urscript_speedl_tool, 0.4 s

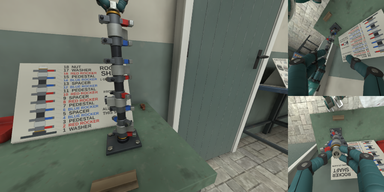R -72 -141 279, 0 100 0, -96 0 -27, 15, tips 0 -17 145, 12 16 147, -12 14 146. L -278 -175 142, 46 79 41, -83 20 53, 48, tips 0 33 146, 12 -32 146, -12 -32 146. Base. Head -46 17. Camera 253, 0 30 96, 100 0 0

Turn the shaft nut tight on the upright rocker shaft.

speedl(in_tool([-0.001, 0.001, 0.001, 0.01, -0.01, 1.98]), a=5) # right
rq_move(255) # right
set_thumb([0.000, 0.000, 0.000]) # right
set_index([0.000, 0.000, 0.000]) # right
set_middle([0.000, 0.000, 0.000]) # right
speedl(in_tool([0.000, 0.000, 0.000, 0.00, 0.00, 0.00]), a=5) # left
rq_move(158) # left
set_thumb([0.000, 0.000, 0.000]) # left
set_index([0.000, 0.000, 0.000]) # left
set_middle([0.000, 0.000, 0.000]) # left
set_base([0.000, 0.000, 0.000])
set_head([0.00, 0.00])
